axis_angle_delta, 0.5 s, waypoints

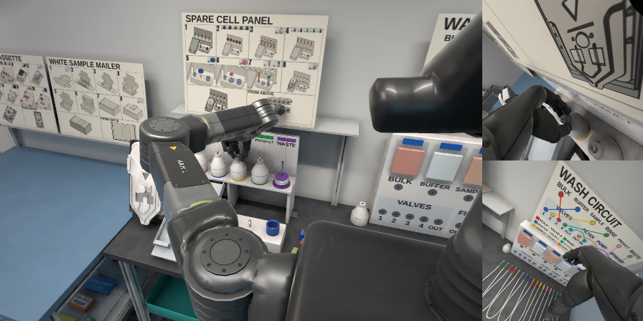R 450 -228 1344, -1 0 -100, 100 0 -1, 96, tips 15 -12 123, 21 106 124, 4 106 125, -13 107 122, -28 104 102. L 599 422 1042, 8 5 -100, -44 -89 -8, 15, tips 15 -29 125, 24 -58 126, 6 -61 125, -10 -43 56, -22 -42 51. Base. Camera -209 125 1567, 80 28 -53, 32 -95 -2

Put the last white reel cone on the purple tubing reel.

right position: 0.0 0.0 0.0; rotation: -0.20 -0.97 0.12 0.2
left position: -3.6 -3.8 4.0; rotation: 0.11 -0.99 0.01 0.1; gripper: 4.6; thumb: 0.0 1.3 0.0; index: 0.0 -2.0 0.0; middle: 0.0 -1.5 0.0; ring: 0.0 0.2 0.8; little: 0.1 0.2 0.7
base: 0.0 0.0 0.0
